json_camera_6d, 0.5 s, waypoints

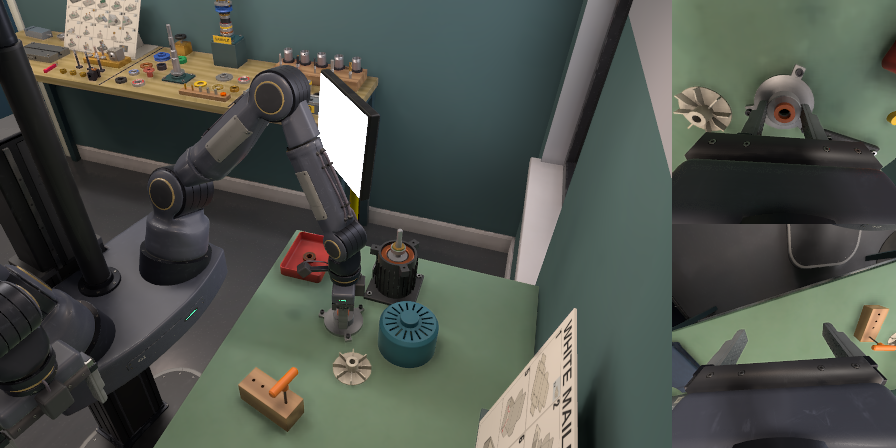R -380 282 716, 0 78 63, 52 -54 66, 110. L 18 207 1179, 0 78 63, 7 -62 78, 47. Camera 1751, 0 -78 -63
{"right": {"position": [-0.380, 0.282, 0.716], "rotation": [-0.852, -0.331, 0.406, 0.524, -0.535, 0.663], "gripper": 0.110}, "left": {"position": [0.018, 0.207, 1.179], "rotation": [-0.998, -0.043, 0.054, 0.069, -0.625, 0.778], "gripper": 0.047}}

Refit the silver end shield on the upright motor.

{"right": {"position": [-0.380, 0.281, 0.716], "rotation": [-0.852, -0.330, 0.407, 0.524, -0.536, 0.663], "gripper": 0.110}, "left": {"position": [0.060, 0.046, 1.095], "rotation": [-0.998, -0.043, 0.055, 0.070, -0.625, 0.778], "gripper": 0.038}}
